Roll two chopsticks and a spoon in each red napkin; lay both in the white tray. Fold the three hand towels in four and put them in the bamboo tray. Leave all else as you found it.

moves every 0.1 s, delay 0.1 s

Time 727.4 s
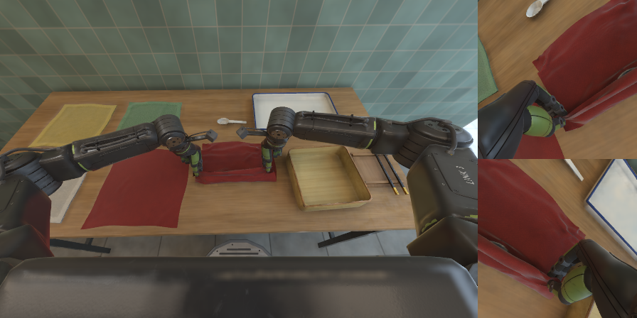C557 R530637329504588453499547588000t516532623i523545624m507545624r490543556l478542551e599570302 L467638326504588453501453412000t514460625i524450626m505449625r490457556l478458551e396579289 E500557

R500501503 L500502502
R500501503 L499502502
hold
hold
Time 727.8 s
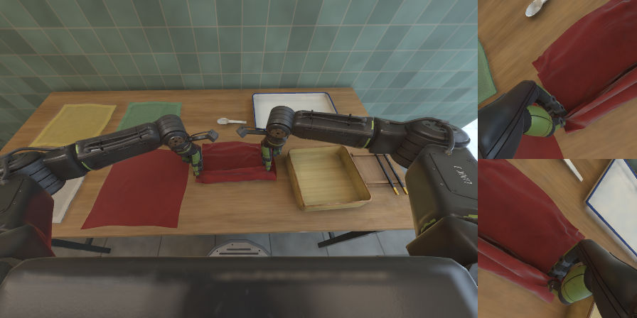C557 R530638330504588453499547588000t516532623i523545624m507545624r490543556l478542551e598570302 L466639327504588453501453412000t514460625i524450626m505449625r490457556l478458551e397579289 E500557

hold
R501498501502501500500t501512497i499496499m499497498 L501498501502499500500t502483494i498507497m500506497r500500501l500500501
R502498503504501501500t500504499i501508502m500509501r500498504l500499501 L501497502503499500500t502497498i500496500m501496500r500501504
R502498504504500501500t499494501i501521502m500520501r500497508l500499504 L500497503503500500500t501512499i501484501m501484500r500502508l501501504
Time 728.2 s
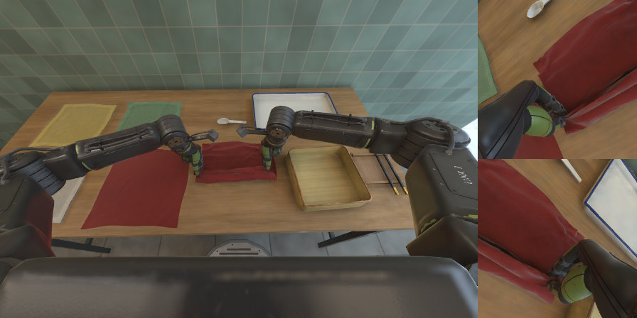C557 R531638331503590456499544590000t516533623i524547624m507547624r490542557l478542551e599570301 L467638328504589455502455411000t514460624i524448626m506447625r490458557l478458552e397579289 E500557

R502498503503500500500t499489501i501522502m500520501r500499505l501498505 L500497503503500500500t501518500i500482501m501481501r500501506l501502505
R501497503504500500500i500518500m499518500r500500503 L501497503504500500500t500518500i499484499m500485500r500500502
R501497503504500500500m500510500r500500502l500500502 L501497503504500500500t500509500i499493499m500494500r500500502
R501498503503500500500l500500502 L500498503503500500500r500500502l500500502
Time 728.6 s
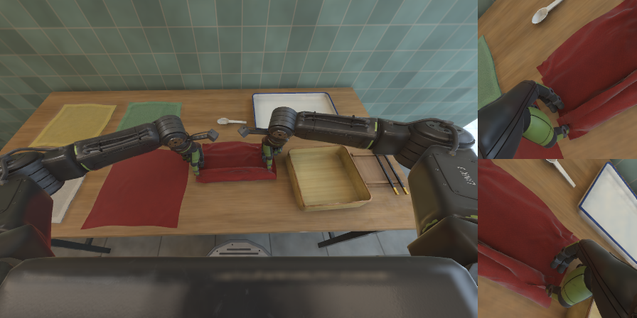C557 R531637333503592460499540592032t515523624i524570626m506570625r490541563l478540556e599570301 L467638330504592460502460408034t515477624i524429625m506428625r490459563l479460556e397579289 E500557

R501498503503500500500r500500502 L500498503503500500500e499496501
R501498503504500500500i499500500r500500502l500500502 L500497503504500500500r500500502l500500502
R502498503504500500500 L500497503504500500500r500501501
R502498503503500500500 L500498503503500500500r500501501
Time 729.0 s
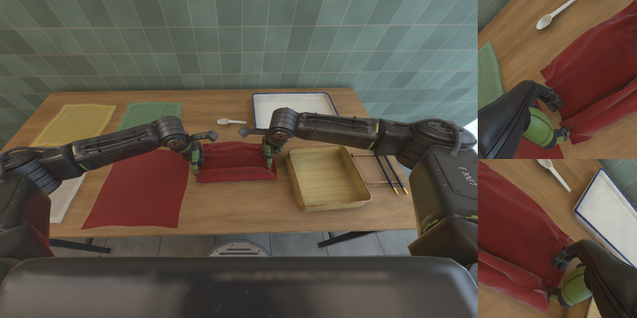C557 R531637335503593465499535594034t515522624i524571626m507572625r490541566l478540558e600570301 L467637332504593464502464407035t515478624i524429626m506428625r490459566l478460558e396578289 E500557

R501498503503500500500 L501498503503500500500l501501501
Rl501499501
R501499499501500500500
hold
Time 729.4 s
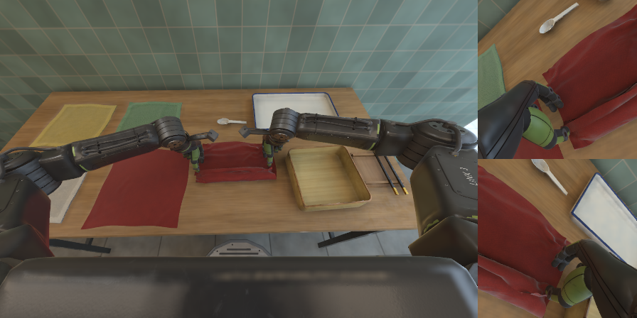C557 R532637336503595468499532595034t515522624i523571626m507572625r490540566l479539559e600570301 L467637333504594467502467406035t515478624i524429626m506428625r490460566l479461560e396578289 E500557

hold
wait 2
R500499503502500501500t500494500i500505500m500505500 L499498503503500500500t500505500i500494500m500495500
R499500507505500501500e500498501 L499498508506501500500
R500500508506500501500 L500498510507501500500m500496500
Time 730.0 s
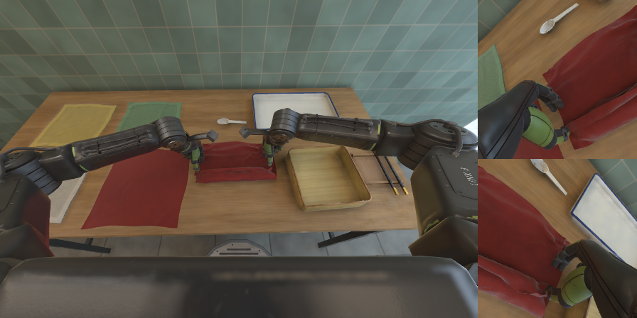C557 R532637337503595469499531595037t515521624i523573626m507573625r490540566l479539560e601570300 L467637334504595469502469405037t515479624i524427626m506427625r490460566l479461560e396578289 E500557

R499498508507500501500 L500498511507500500500
R500498508507500501500i500501500 L500498511507500500500
R500498508507500501500 L500498511507500500500
R500497508507500501500 L500496511507500500500
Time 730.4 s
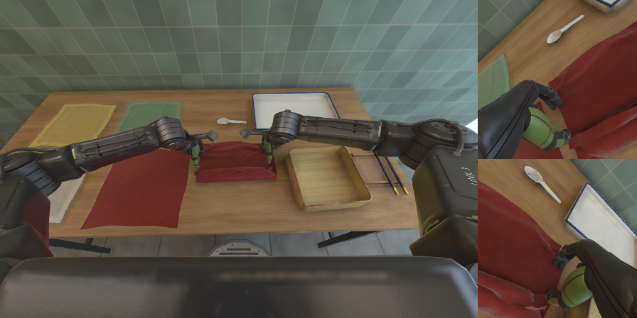C557 R532637341502598479499522598045t515517624i523576626m507577625r490540566l479539560e601570300 L466636339504598479501479402045t515483624i524423626m506423625r490460566l479461560e396578289 E500557

R500495508507500501500 L500494511507500500500
R500493507507500501500 L500492511507500500500
R500492506507500501500 L501491510507500500500
R500491505506500500500 L501489510507500500500
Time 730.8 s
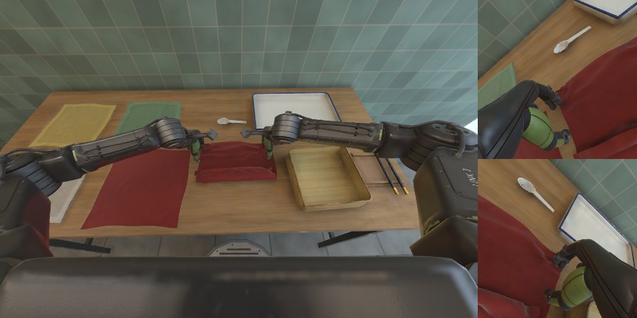C557 R531635346501599489499511599045t515516624i523577626m507577625r490540566l479539560e602570299 L466635345504599489501489401045t515483624i524423626m506423625r490460566l479461560e396579288 E500557

R501490505506500500500 L501489509506500500500
R500489504506500501500 L501489508505500500500
R500490503505500501500 L501490506504500500500
L500494503503500500500
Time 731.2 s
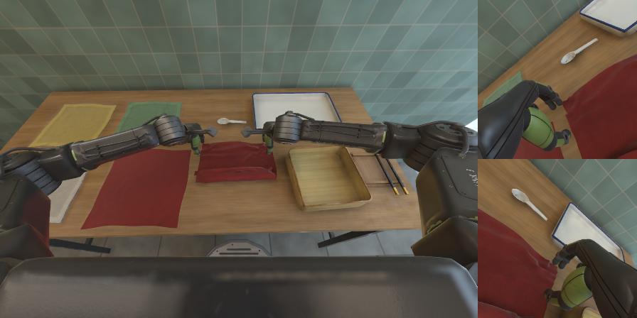C557 R531632348500600498499502600045t515516624i523577626m507577625r490540566l479539560e603569299 L467630350504600498501498400045t515483624i524423626m506423625r490460566l479461560e396578289 E500557

L500497500
R500499499
hold
R500500500t500505500i500495500m500496500 L501500499i500501500
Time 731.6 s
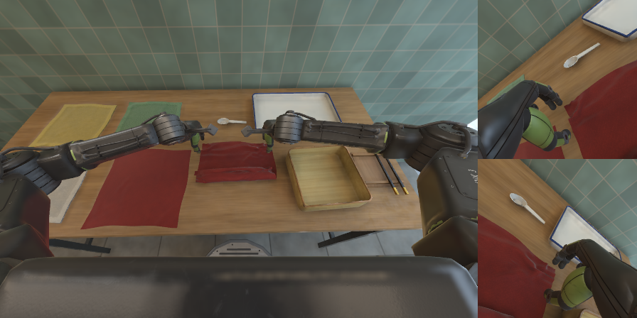C557 R531630349500600500499500600045t515516624i523577626m507577625r490540566l479539560e603569299 L467629351504600500501500400045t515483624i524423626m506423625r490460566l479461560e396578289 E500557

R501504501i500497500m500498500 L502505501t500495500i500503500m500502500r500500499l500500499
R501508502i500497500m500497500 L503510503500500501500t500497500m500503500r500500499l500499500
R501511503t500505499i500497499m500498499r500500499 L504512504t500494499i500503499l500500499e507503505
R502513503t500499500i500499500m499500500r500499500 L505513505t500501500i500501500m500500501r500500501l500500501
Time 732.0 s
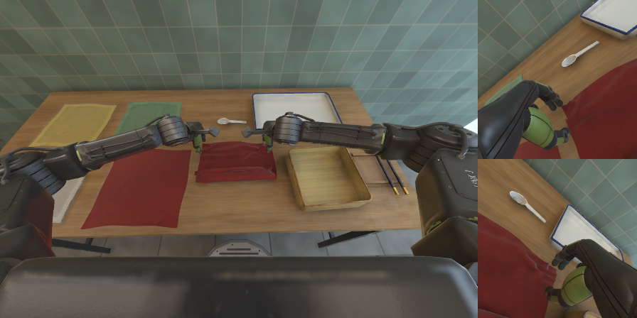C557 R532633350500600500498500600037t515521624i523573625m507574625r490540566l479539560e603570299 L468632352503600500501500400039t515480624i524426626m506426625r490460566l479461559e397579290 E500557

R502512503500501499500t500505500i500497500m500498500r500500499l500500499 L505512504t500501500m500501500
R501510502t500498501i500501501m500501501r500500501l501500500 L504510503t500502501m500501500
R500505501t500499500i500501500m500499500l500500501 L502505502500500500500
hold
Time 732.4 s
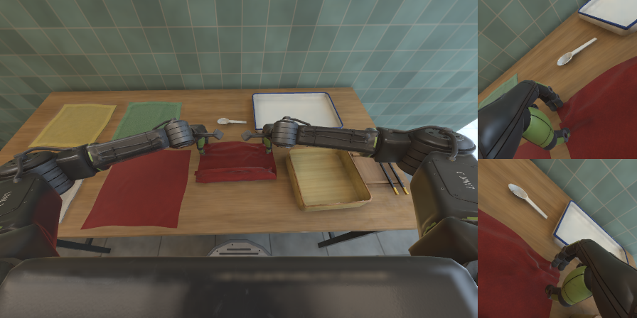C557 R532639352501600500499500600035t515522624i523572626m506573625r490540566l479539560e601573299 L469637354503600500501500400039t515480624i524426626m506427625r490460567l479461560e400581291 E500557

Rt500499500
Rr500500499 Lm500499500r500500499
R501500499l500500499 L500500499
R501503499e500498501 L500502499
R500506499500499501500 L500505499
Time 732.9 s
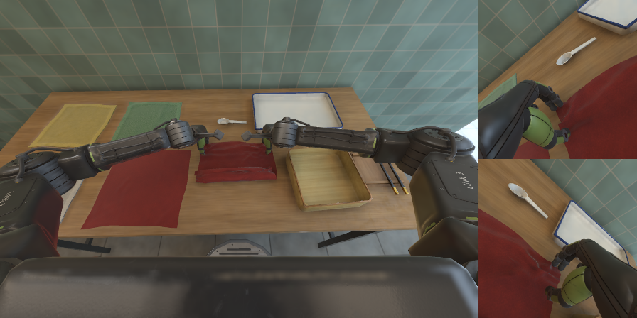C557 R532639352501600500499500600036t515521624i523572625m506572625r490540566l479539560e601573299 L470638354503600500501500400039t515480625i524426626m506426625r490460566l479461560e401581291 E500557

R499506499 L500506499
R500507499 L500506499
R500504499
L500500499
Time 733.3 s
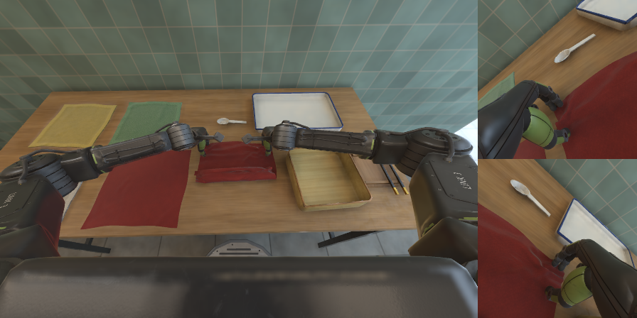C557 R532642352500600500498500600036t515521624i523572625m506572625r490540566l478539559e601574299 L469641354503600500501500400040t515480625i524426626m506426625r490460566l479461560e401583291 E500557

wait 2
L500499499
R500501499 L500501499
R500502499 L500502499
R500502499 L500502499
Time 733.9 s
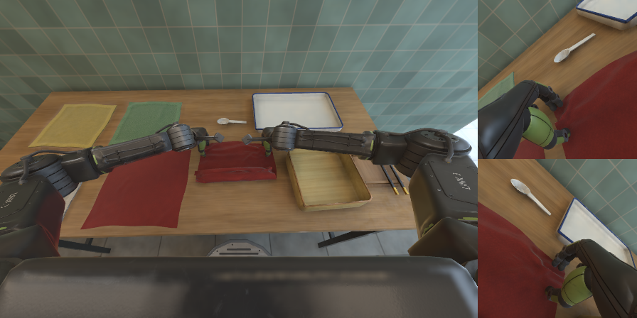C557 R532643352500600500498500600036t515521624i523572625m506572625r490540566l478539559e601574298 L469641354503600500501500400040t515480625i524426626m506426625r490460566l479461560e401583291 E500557

R500502499 L500503498
R500502499
R500503499
hold
Rt501500500 Lm500501500
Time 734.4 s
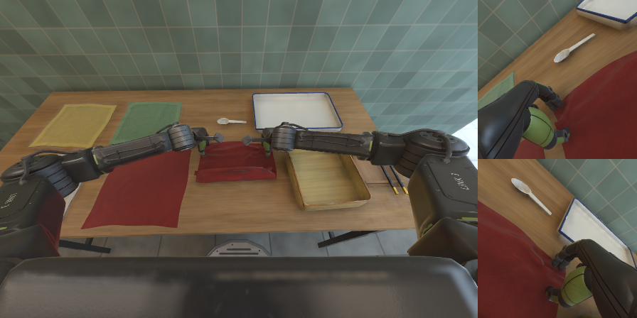C557 R532643352500600500498500600036t514521624i523572625m506572625r490540566l478539559e601575299 L469641355503600500501500400039t515480624i524426626m506426625r490460566l479461560e401583291 E500557

R501502499
R501502499501500500500
hold
Rt502501500
Rt501505500i500495500m500496500 Lt500495500i500506500m500505500
R501502498 L500502498
